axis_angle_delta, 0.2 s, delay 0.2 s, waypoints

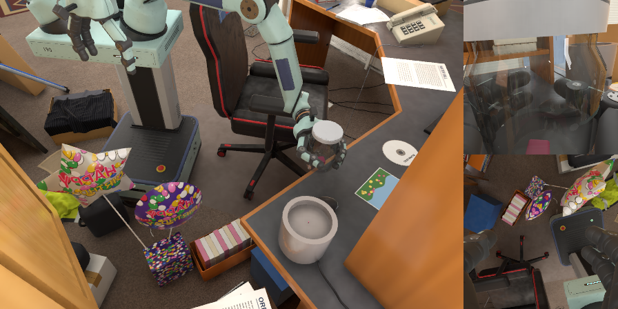R 480 262 375, 0 0 -100, -34 -94 0, 120, tips 0 -72 177, 15 70 178, -15 70 178. L 490 861 108, 93 37 1, 37 -93 0, 29, tips 0 29 174, 15 -23 175, -15 -22 175. Camera 1096 691 780, -65 -12 -75, -18 98 -1

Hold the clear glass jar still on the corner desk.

right position: 0.0 0.0 -0.1; gripper: 12.0; thumb: 0.0 0.0 0.0; index: 0.0 0.0 0.0; middle: 0.0 0.0 0.0
left position: 0.2 7.2 -2.5; rotation: -0.05 0.02 1.00 7.7; gripper: 1.3; thumb: 0.0 -2.9 -1.1; index: 0.0 1.4 -0.3; middle: 0.0 1.3 -0.2
